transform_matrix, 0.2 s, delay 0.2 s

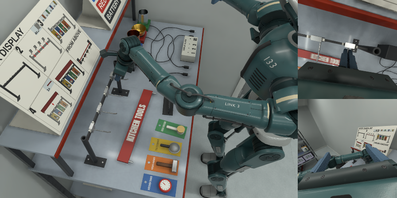R 367 -78 570, 64 76 -7, 76 -64 0, 110. L 653 -4 194, 33 -2 -94, -6 -100 0, 3. Base. Camera 419 626 954, 9 -57 -81, -99 -16 0
right matrix: 0.048 0.765 0.642 0.367 0.050 -0.644 0.763 -0.078 0.998 -0.004 -0.069 0.570; gripper: 0.110
left matrix: 0.942 -0.057 0.330 0.653 -0.054 -0.998 -0.020 -0.004 0.331 0.001 -0.944 0.194; gripper: 0.003
base: 0.000 0.000 0.000

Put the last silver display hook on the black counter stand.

right matrix: 0.048 0.765 0.642 0.368 0.050 -0.644 0.763 -0.078 0.998 -0.005 -0.069 0.570
left matrix: 0.942 -0.057 0.331 0.654 -0.054 -0.998 -0.020 -0.003 0.331 0.001 -0.943 0.186; gripper: 0.000
